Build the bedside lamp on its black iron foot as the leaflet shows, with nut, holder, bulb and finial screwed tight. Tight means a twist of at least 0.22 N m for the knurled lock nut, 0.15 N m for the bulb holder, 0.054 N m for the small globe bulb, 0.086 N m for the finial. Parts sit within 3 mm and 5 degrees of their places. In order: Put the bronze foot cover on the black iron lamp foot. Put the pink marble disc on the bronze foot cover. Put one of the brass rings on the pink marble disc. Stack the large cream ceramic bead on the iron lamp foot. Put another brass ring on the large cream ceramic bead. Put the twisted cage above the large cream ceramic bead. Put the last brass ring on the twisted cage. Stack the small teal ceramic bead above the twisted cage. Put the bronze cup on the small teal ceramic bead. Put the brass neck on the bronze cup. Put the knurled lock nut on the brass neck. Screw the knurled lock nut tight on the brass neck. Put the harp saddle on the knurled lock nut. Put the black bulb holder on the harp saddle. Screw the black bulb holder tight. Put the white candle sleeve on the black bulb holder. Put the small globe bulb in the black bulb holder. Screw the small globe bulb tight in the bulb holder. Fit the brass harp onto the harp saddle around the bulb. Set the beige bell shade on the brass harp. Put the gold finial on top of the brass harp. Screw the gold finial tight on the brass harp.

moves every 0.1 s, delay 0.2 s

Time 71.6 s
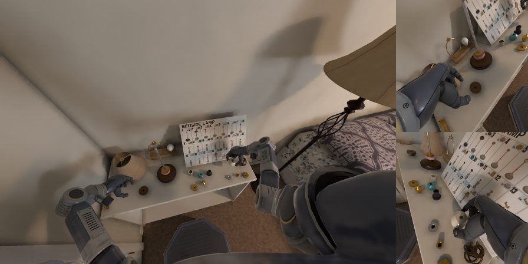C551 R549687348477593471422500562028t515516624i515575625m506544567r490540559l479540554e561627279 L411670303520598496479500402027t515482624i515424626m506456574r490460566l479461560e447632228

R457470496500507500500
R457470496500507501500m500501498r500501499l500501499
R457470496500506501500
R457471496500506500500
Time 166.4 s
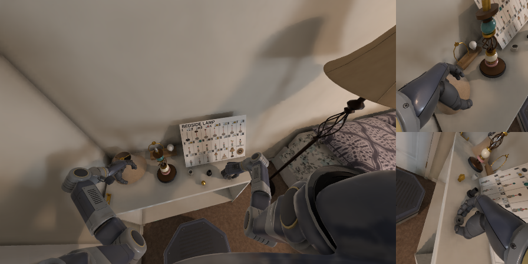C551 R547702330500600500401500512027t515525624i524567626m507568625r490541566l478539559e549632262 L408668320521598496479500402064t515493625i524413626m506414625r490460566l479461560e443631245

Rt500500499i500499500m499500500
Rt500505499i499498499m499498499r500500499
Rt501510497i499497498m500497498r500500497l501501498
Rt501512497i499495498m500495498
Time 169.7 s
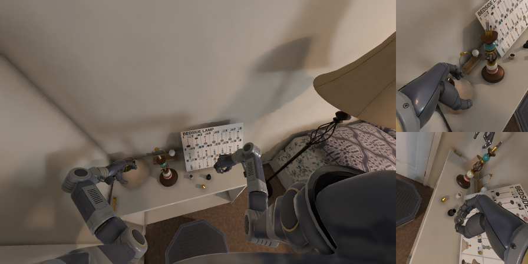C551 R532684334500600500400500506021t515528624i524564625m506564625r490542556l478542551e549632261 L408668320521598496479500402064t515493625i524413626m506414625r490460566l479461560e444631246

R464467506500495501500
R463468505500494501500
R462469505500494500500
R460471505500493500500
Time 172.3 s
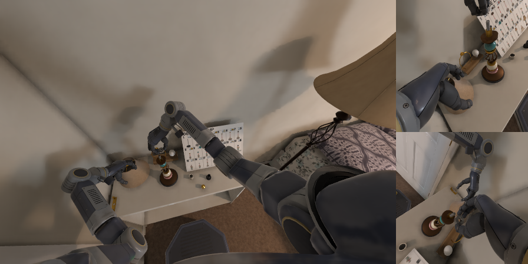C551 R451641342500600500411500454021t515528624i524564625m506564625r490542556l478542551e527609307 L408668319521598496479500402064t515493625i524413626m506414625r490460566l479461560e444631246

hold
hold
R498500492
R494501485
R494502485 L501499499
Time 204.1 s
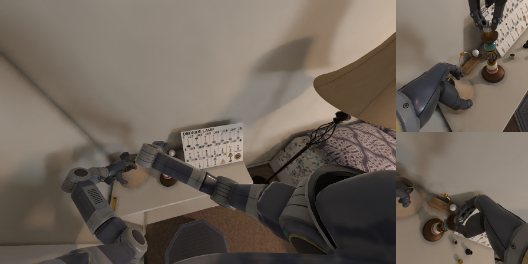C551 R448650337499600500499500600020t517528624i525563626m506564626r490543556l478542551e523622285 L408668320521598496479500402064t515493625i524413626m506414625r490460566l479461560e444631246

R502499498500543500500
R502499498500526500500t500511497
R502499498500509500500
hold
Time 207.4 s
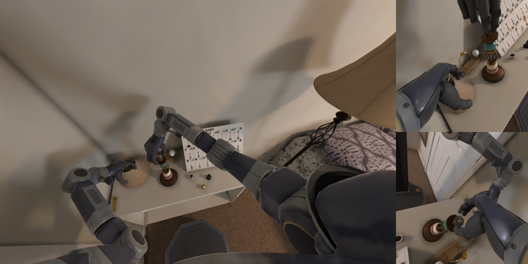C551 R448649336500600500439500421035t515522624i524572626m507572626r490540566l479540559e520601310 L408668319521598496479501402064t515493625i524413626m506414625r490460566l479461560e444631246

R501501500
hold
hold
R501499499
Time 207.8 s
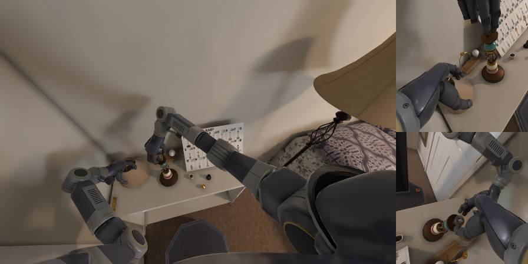C551 R448650336500600500438500421035t515522624i524572626m507572626r490540566l479540559e520601310 L408668319521598496479500402064t515493625i524413626m506414625r490460566l479461560e444631246

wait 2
Rt500505500i500493500m500494500
hold
Rt500505500i500493500m500494500
Rt500504500i500493500m500494500
Rt500499500i500493500m500494500
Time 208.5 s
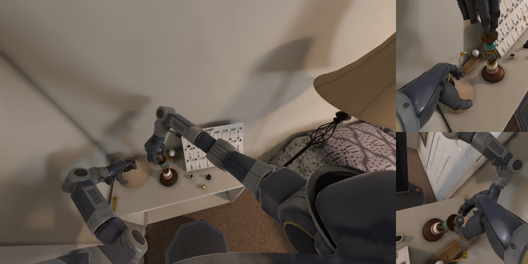C551 R448650336500600500438500421027t515525624i524567626m507568626r490540566l479540559e520601310 L408668319521598496479500402064t515493625i524413626m506414625r490460566l479461560e444631246

Rt500501499i500497499m500499499
Rt500508498i499495498m500497498r500500499l500500499
Rt501517496i499494497m499495497r500500497l500500497
Rt502521495i498491497m499492497
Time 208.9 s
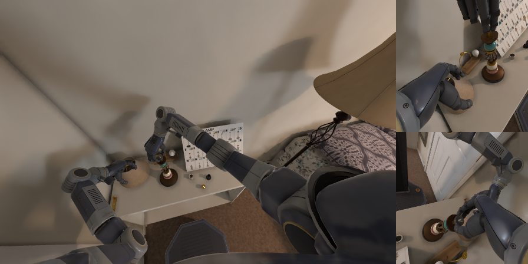C551 R448650336500600500438500421023t515525625i524562626m507564626r490540566l479540559e520601311 L408668319521598496479501402064t515493625i524413626m506414625r490460566l479461560e444631246

Rr500500497
Ri498489497m500491497r500500497l501501498
Rl501501498
Rr500500497l500501498
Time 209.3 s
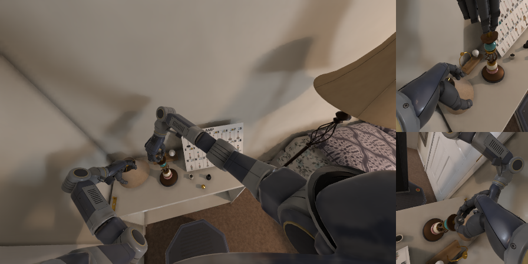C551 R448650336500600500438500421020t515528624i524563626m506564625r490540563l479540557e519601310 L408668319521598496479500402064t515493625i524413626m506414625r490460566l479461560e444631245

Rt501518494r500500497l500500498
hold
Rr499501497l500500498
hold
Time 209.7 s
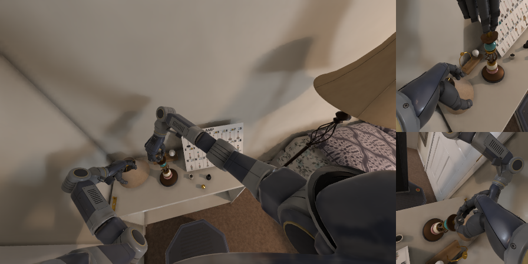C551 R448650336500600500438500421020t515528624i524562626m506563625r491540559l479540554e520601310 L408668319521598496479500402064t515493625i524413626m506414625r490460566l479461560e444631246

hold
R501499499500510500500r500501499l500501499
R501500499500529500500
R501499499500542500500e531533481
R501499500500546500500r500502499l500500499
R501500500500546500500
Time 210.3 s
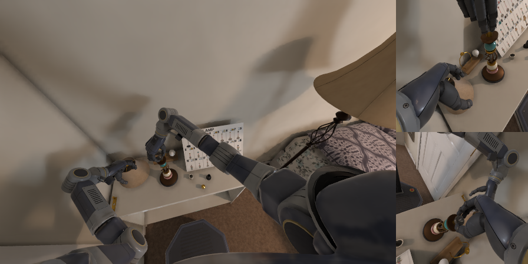C551 R448650336501600500429500429020t515527624i524562626m506563625r490541557l478541552e524607308 L408668319521598496479500402064t515493625i524413626m506414625r490460566l479461560e444631246

R501500500501546500500
R501500500501546500500
R501499500500546500500t504518494
R502499500500546500500
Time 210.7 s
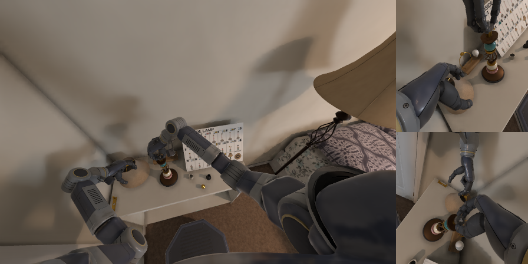C551 R448650336500600500400500500020t514528624i524562626m506564625r490543556l478542551e534619296 L408668320521598496479501402064t515493625i524413626m506414625r490460566l479461560e444631246

R502500500500546500500
R502500499500546500500
R502499499501546499500
R502499499500546499500
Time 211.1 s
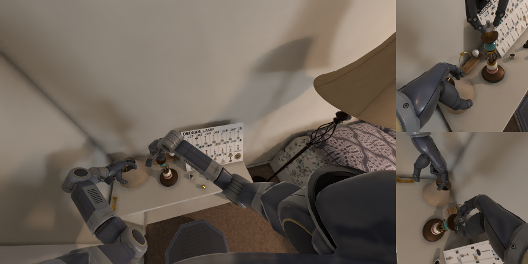C551 R448650336500600499423500564020t515528624i524562626m506564625r490543556l478542551e534625286 L408668320521598496479500402064t515493625i524413626m506414625r490460566l479461560e444631246

R502500499500546499500
R502499499500546499500
R503499499500546499500
R503499499500546500500
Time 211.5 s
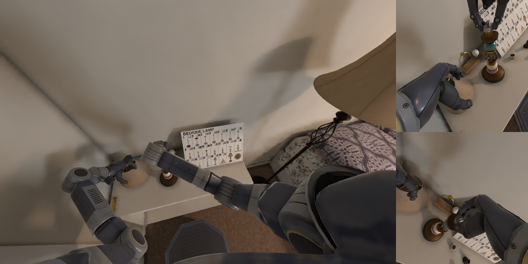C551 R448650336499600500474500596020t516528624i524562626m506564625r490543556l478542551e525623285 L408668320521598496479500402064t515493625i524413626m506414625r490460566l479461560e444631246

R502499499500546500500
R502499498500536500500
R502499498500517500500
hold
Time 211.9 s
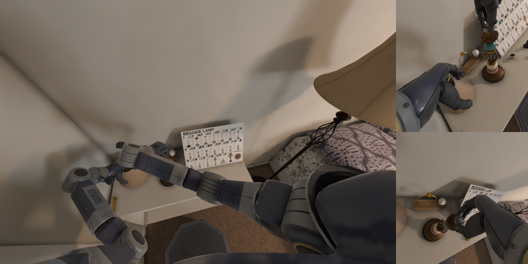C551 R448650337500600500550500587020t516528624i524562626m506563625r490543556l478542551e508614287 L408668320521598496479500402064t515493625i524413626m506414625r490460566l479461560e445631246

Rt501518495i498489496
hold
Rt500509498i499494498m500496498
R502499499t500500499i499500500m500499500
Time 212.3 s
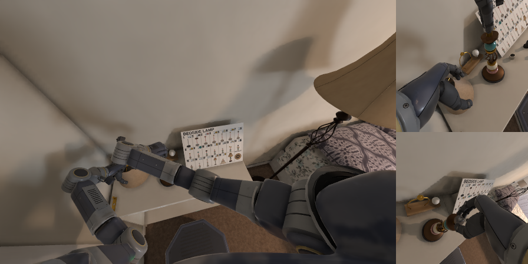C551 R448650336500600500563500578020t516528624i524562626m506563625r490543556l478542551e504611287 L408668319521598496479500402064t515493625i524413626m506414625r490460566l479461560e445631245

Rt500499500i500502500m500502500
Rt500498500i500503500m500503500
R501499499500489500500t500497500i500503500m500504500
R501499500500470500500t499494500i500509500m500507500r500499502l500499501
R502500500500458500500t499495500i499508499r500496504l501497503e538523502
R502500499500455501500t499499500i499505499r500499505l501498505
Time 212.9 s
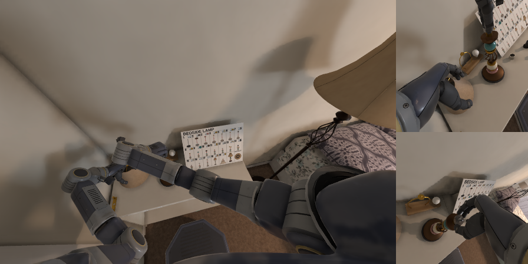C551 R448650336500600500561500579025t516525624i525565626m507566625r490543556l478542551e506612287 L408668319521598496479500402064t515493625i524413626m506414625r490460566l479461560e445631246

R501500499499454501500r500499503
R500499499500454500500i500499500r500500506
R500499498500454500500l500501503
R500500498500454501500r500499505
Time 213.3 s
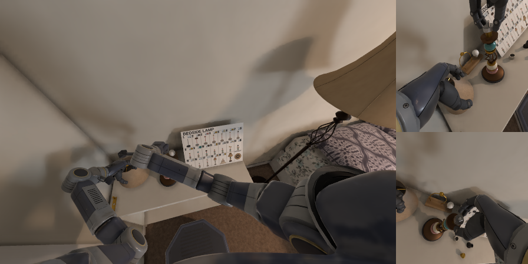C551 R448650337500600499495501600036t515521624i524573625m507572626r490541560l478539555e522621286 L408667320521598496479500402064t515493625i524413626m506414625r490460566l479461560e444631246

R500500499500455501500r500500502l500500502
R501499500500455501500l500500501
R502499500500454500500l500500501
R501499500500454500500l501500501
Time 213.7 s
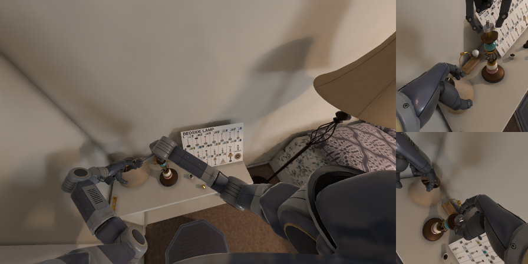C551 R448650336500600500438500579035t515522624i524572625m507572626r490540566l478540558e533625286 L408668320521598496479501402064t515493625i524413626m506414625r490460566l479461560e444631246

R501499499499454501500
R501500499499454501500
R501500499499454500500l500499501
R501499499499454500500
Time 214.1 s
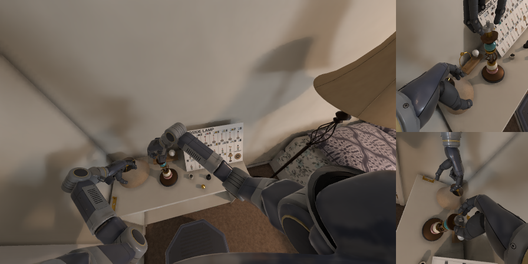C551 R448650336500600501401500512035t515522624i524572625m507572626r490540566l479540559e535621294 L408667320521598496479500402064t515493625i524413626m506414625r490460566l479461560e444631246

R501498499499454500500
R501498499500455500500
R501498498500465500500
R501498498499483500500
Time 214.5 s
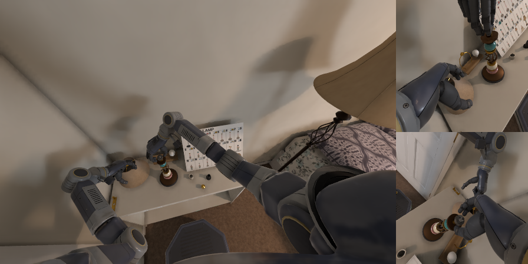C551 R448650336500600500416500445035t515522624i524572625m507572626r490540566l479539560e527609307 L408667319521598496479500402064t515493625i524413626m506414625r490460566l479461560e444631246

hold
hold
hold
hold
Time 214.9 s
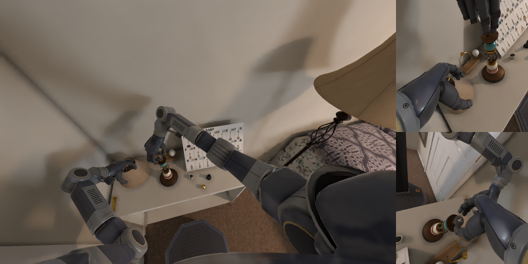C551 R448650336500600499438500421035t515522624i524572625m507572626r490540566l479539560e520601311 L408668319521598496479501402064t515493625i524413626m506414625r490460566l479461560e445631246

Rt500503501i500496500m500495500
Rt500504501i500495500m500494500
Rt500504500
Rt500505500i500495500m500494500
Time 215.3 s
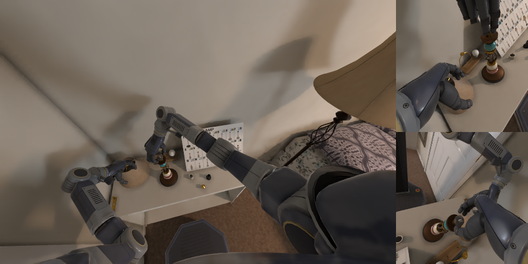C551 R448650336500600499438500422034t515522624i524571625m507571626r490540566l479539560e520601311 L408668319521598496479500402064t515493625i524413626m506414625r490460566l479461560e444631246

Rt500501500i500495500m500494500
Ri500495500m500494500
Ri500495500m500499499
Rt500503499i500499500m500497499
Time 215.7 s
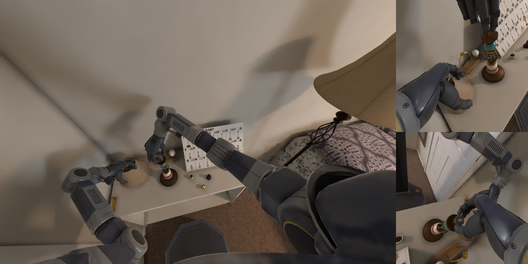C551 R448650336500600499438500422024t515526625i524565625m507564626r490540566l479539560e520601311 L408667319521598496479500402064t515493625i524413626m506414625r490460566l479461560e444631246

Rt500511498i499498499m500495498r500500499l500500499
Rt501517496i499495498m499492497r500500497l501500497
hold
Ri499494498m499491497r500500497l501501497
Rr500500497l501501497
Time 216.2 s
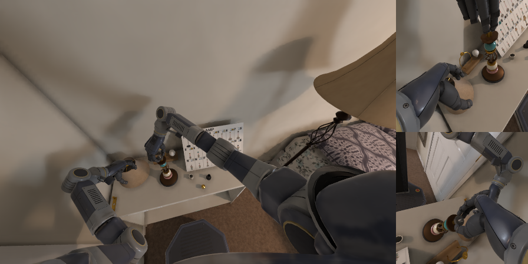C551 R448650336500600499438500422021t515526625i524563625m507563626r490540565l479539559e520601311 L408668319521598496479500402064t515493625i524413626m506414625r490460566l479461560e444631246

hold
Rr500500497l500500498
Rr500500497l500500498
hold
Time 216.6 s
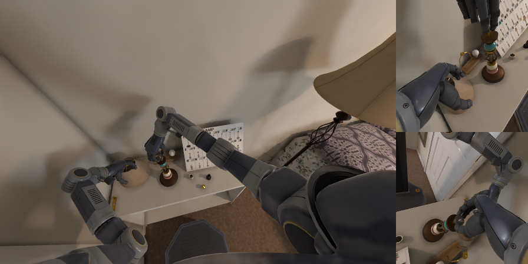C551 R448650336500600499438500422020t515527625i524562625m506563626r491540561l480540555e520601311 L408667319521598496479500402064t515493625i524413626m506414625r490460566l479461560e444631246

Rr499501498l500501498
R501500499501503501500
R501500499501519500500
R501500499500537500500t501516496r500501499l500501499
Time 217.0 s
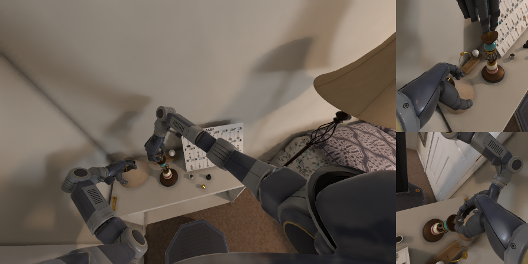C551 R448650336500600500437500422020t515527625i524562625m506563626r490541558l479540553e520601311 L408668319521598496479500402064t515493625i524413626m506414625r490460566l479461560e444631246

R501500500500545500500t501518495i499493498m500491496
R501500500500546500500t501519495i499492498m500490496r500501499l500501499
R501500500500546500500t502520494m500489495r500501499e521525474
R501500499500546500500
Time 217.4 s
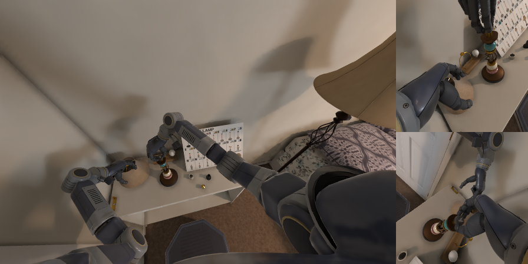C551 R448650336500600500409500458020t515527625i524562625m506563626r490541557l478541552e529612304 L408667319521598496479500402064t515493625i524413626m506414625r490460566l479461560e444631246

R501500499500546500500i498491497r500501499
R501500499500546500500
R502500499500546500500
R502500499500546499500
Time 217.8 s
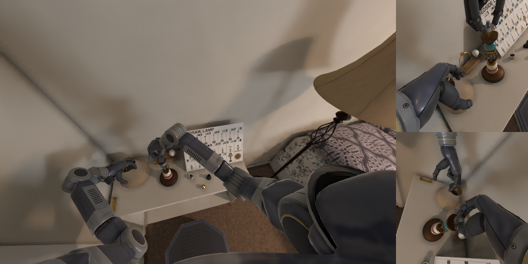C551 R448650336500600500406500534020t514528624i524562625m506563626r490543556l478542551e536622292 L408668320521598496479500402064t515493625i524413626m506414625r490460566l479461560e444631246

R502500499500546499500
R502500499501546499500
R502500499500546499500
R502500499500546499500
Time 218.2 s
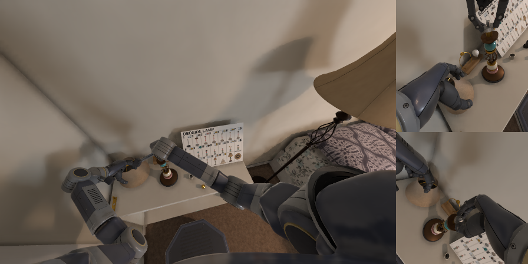C551 R448650336499600500450500587020t514528624i524562625m506563626r490543556l478542551e532625286 L408668320521598496479500402064t515493625i524413626m506414625r490460566l479461560e444631246

R503500499500546499500t503513496i498494498m499491496
R503500499500546500500
R503500499500546500500
R503499498500543499500t502516496i499493498m500491497
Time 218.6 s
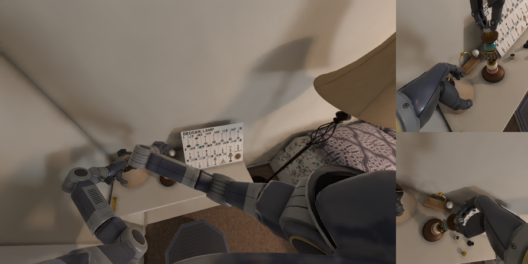C551 R448650337500600500517500599020t515527624i524562625m506563626r490543556l478542551e519620287 L408668320521598496479500402064t515493625i524413626m506414625r490460566l479461560e445631246

R502499498500527499500t502515496i499494498m500492497
R502499498t502516496i499493498m500491497
Rt503518495i498492497m500490496
Rt504519495i498491497m500489496
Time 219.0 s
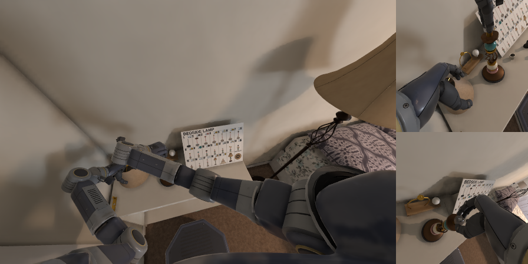C551 R449650336501600500562499579020t514527624i524562625m506563626r490543556l478542551e505611287 L408668319521598496479500402064t515493625i524413626m506414625r490460566l479461560e445631246

Rt503515496i498493498m500491497 Lt500497500i500504500m500504500
Rt501505499i500498499m499497499 Lt500489500i500511500m500512500
Rt499499500i500501500m499501500 Li500511500m500512500
Rt499498500i500502500m499502500 Lt500490500i500510500m500505500
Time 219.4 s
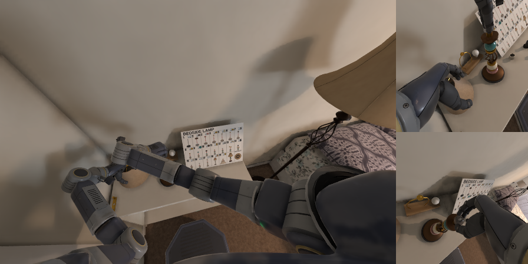C551 R449650336501600500563499578020t515527624i524562625m507563626r490543556l478542551e504611287 L408668319521598496479500402061t515491625i524415626m506415626r490460566l479461560e445631245

R502498499500500501500t499497500i500503500m500504500 Lt500497500m500504500
R502491499t500496500i500504500m500504500 Lt500497500
R502483499t500489500i500513500m500513499r500500503l501498502 Lt500498499i500502499m500504499
R508476495t500485500i499517500m500517499r500499504l501497503 Lt500491498i500505499m500506498r500500498l500500498
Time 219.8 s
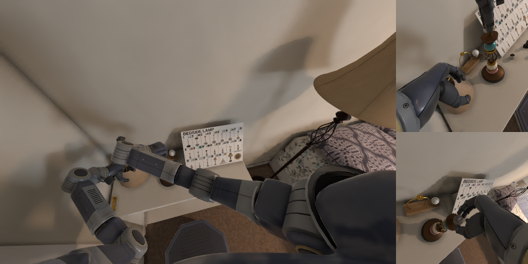C551 R449649336501600500563499578026t514524624i525566625m506566626r490543556l478542551e504611287 L408668319521598496479500402040t516481625i524427626m506425626r490460566l479461560e444631246

R517475492501499502500t500489500r500498507l501498506 Lt499499500i500499500m500500499r499500500l500499500
R528485500504498506500r500499504l500499505 Lm500499501r500500501
R537498511508498510500m500502500r500501504 Lm500497501l500500501
R536508517510497513500r500500502l500500502e547528490 Lt500502500i500499500
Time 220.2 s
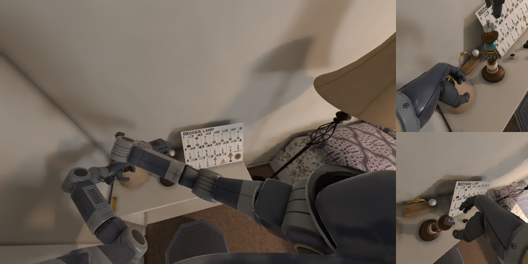C551 R453640335497600502562500578056t514511624i524582625m506583625r490541561l479539555e507612288 L408668320521598496479500402033t515476624i524429625m506429624r490460565l479461559e445631246

R530513518510497514500r500500502l500500502 L503498500500499501500
R523515513510497514500 L508495502500495502500
R516515506511497514500r500499501 L515490505500490502500
R509515498511497514500r500499501 L521485507501486503500
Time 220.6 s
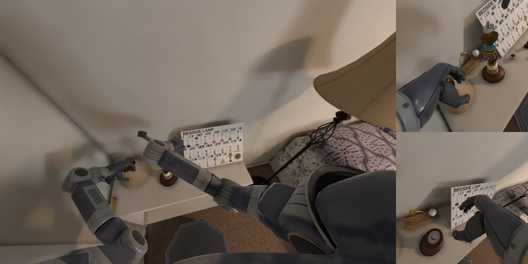C551 R465643342480597514559501581058t514510624i524583625m506584625r490541564l479539558e525624283 L408667320520598496479500402037t515479624i524427625m506427625r490460566l479461560e444631245

R504516492510497514500 L525483508501483504500
R500516488510497515500r500500501 L527482509500482504500
R498516486510497515500 L528482510500482504500
R496516486509498515500 L528482511500482504500
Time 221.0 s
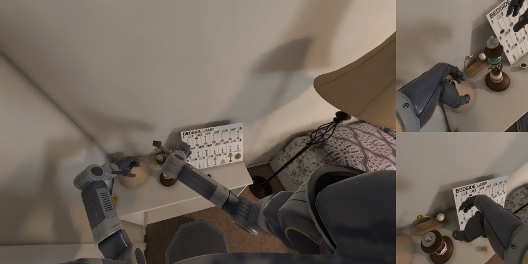C551 R469650342457586528555500584058t514510624i524583625m506584625r490540565l478539559e540631269 L418661324515599500503500400038t515479624i524427625m506427625r490460566l479461560e446632236

R496516486509498515500 L527482511499482503500
R496517485509497515500 L526482510499482503500
R496517485509497516500 L527482510499482503500
R495516485509497516500 L527482510499482503500
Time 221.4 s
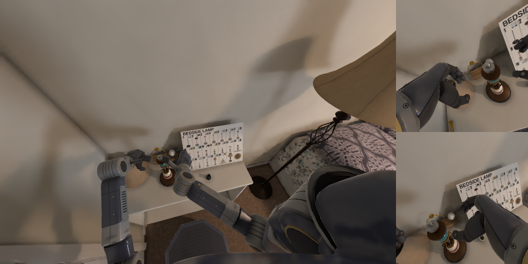C551 R466657337438569537551500586058t514510624i524583625m506584625r490541566l478539559e549632255 L429653329509600503530500404038t515479624i524427625m506427625r490460566l479461560e446632232

R493516486508497515500 L526482511498482504500
R487515492506497512500 L526483511498482504500
R481513500505498509500 L525485510498483503500
R478508506503499505500 L519497507498487502500
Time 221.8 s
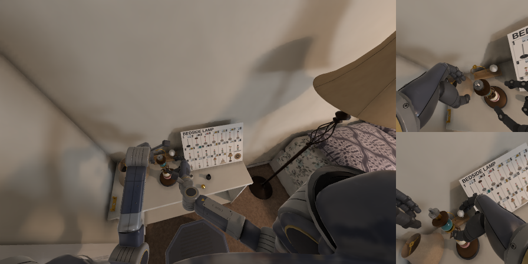C551 R462664331423549541547500588058t514510624i524583625m506584625r490541566l478539559e555631247 L440645334503600502554501416038t515479624i524427625m506427625r490460566l479461560e447632240

R478505509 L511510504499492501500
R480503509 L504518501
R483502507 L501518499
R490500503 L501511498500500500500
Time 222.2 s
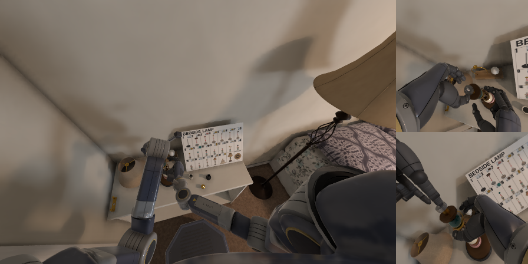C551 R452667334419542541546500589058t514510624i524583625m506584625r490541566l478539559e550632254 L447646337500600501568501427038t515479624i524427625m506427625r490460566l479461560e452630247

L501504498
L501501499
hold
R501500500
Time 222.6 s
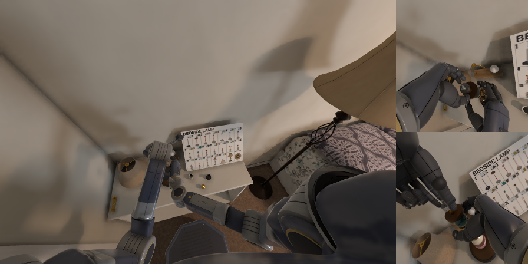C551 R449667336420543541546500589058t514510624i524583625m506584625r490541566l478539559e547632259 L448650337500600500568501427038t515479624i524427625m506427625r490460566l479461560e451631246

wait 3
L500499499
hold
R500499498
hold
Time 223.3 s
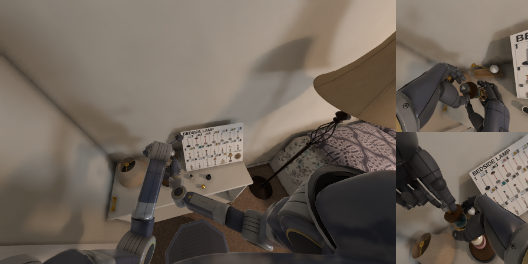C551 R449668336420543541546500589058t514510624i524583625m506584625r490541566l478539559e547632259 L448651337500600500568501427038t515479624i524427625m506427625r490460566l479461560e451631246

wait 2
R500499499t501508500i500491500m500492500 Lt500495500i500505500m500505500
Rt501512500i500488500m500488500 L501499499
R500499499500500501500t500512500i500488500m500488500 Lt500495500m500505500
Rt500509500i500495500m500495500 Lt500496500i500505500m500505500
Rt500503500i500496500m501500500 Lt500496500i500505500m500505500
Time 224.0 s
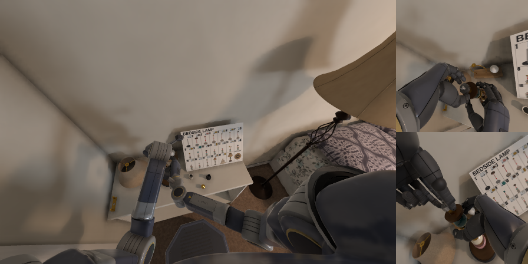C551 R449667336420543541546500589050t515514625i524579625m506580625r490541566l478539559e547632259 L448651337500600500568501427033t515477624i524429625m506429625r490460566l479461560e451631246

R500500499t500505498i500496499m500495498 Lt500501500i500505500m500505500
Rt502521494i499488497m500487496r500500498l501500498 Li500505500m500505500
Rt503535487i498482495m499480493r500500497 Lt500498500i500501500m500501500
Rt503535487i497482495l501501497 L501500499t502481495i499507497m500507496r500500498l500500498
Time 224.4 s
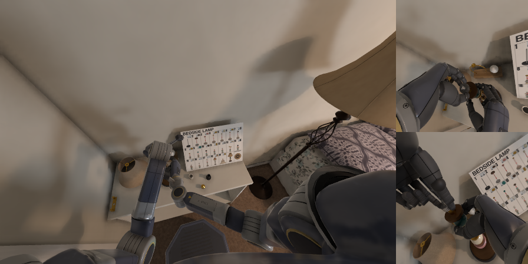C551 R449667336419542541546500589035t515522625i524571626m507574626r490541566l478539559e547632259 L448650337500600500568501427024t515474625i524435625m506435625r490460566l479461560e451631246

Rt503535487i497482495m499481493r500500497 Lt504465487i498514494m499514493r500500497
Rt503533488i498483495m499483494r500500497l501500498 Lt506456479i497521491m499520489l501500497
Rt503529490i498484496m500484495l500500498 Lt505458480r500500497
Rt503525492i498487496m500486495r500500497l500500498 Lm498521490r500500497l501499497
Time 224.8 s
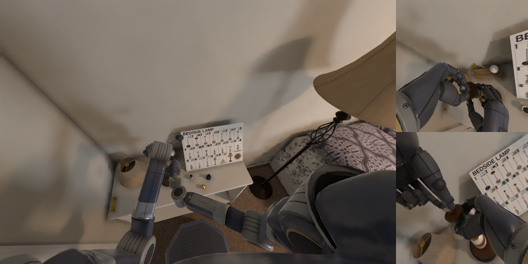C551 R449667336419542541546500589031t515524624i524569625m506571625r490541563l479540556e547632259 L448651337500600500568500427020t515472624i524438625m506437625r490460565l479461558e451631246

Rt502522494i498488497m500488496l500500498
Rt501519495i498490498m500489497r500500497l500501498 Lt506459479r500500497l500500498
Rt501517496i499491498m500490497l500501498 Lr500500497l500500498
Rt501516496r499501498l500501498
